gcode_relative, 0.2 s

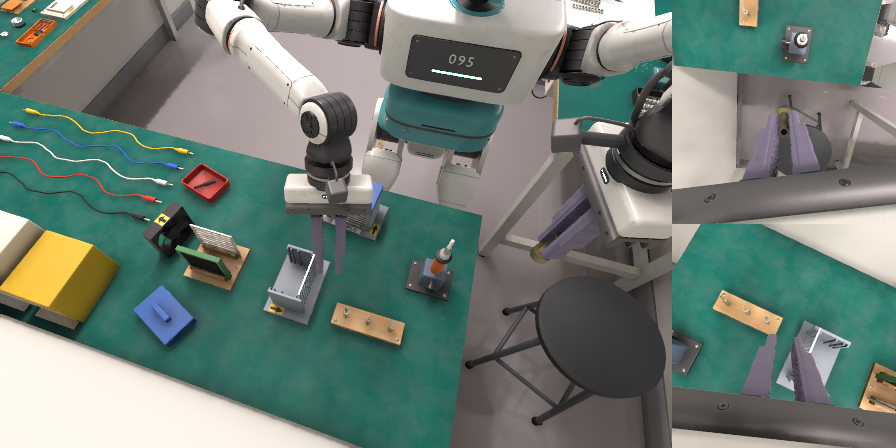R 573 -147 144, 42 10 -90, 25 -97 0, 20. L 520 160 284, 0 0 -100, -98 -21 0, 13. Base. Camera 816 -67 735, -48 -13 -87, -27 96 0

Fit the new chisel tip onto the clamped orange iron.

T1 G91 G1 X11.5 Y24.0 Z-0.5 A0.6 B-2.7 C4.3 S20.3
T2 G91 G1 X0.0 Y0.0 Z0.0 A0.0 B0.0 C0.0 S0.4
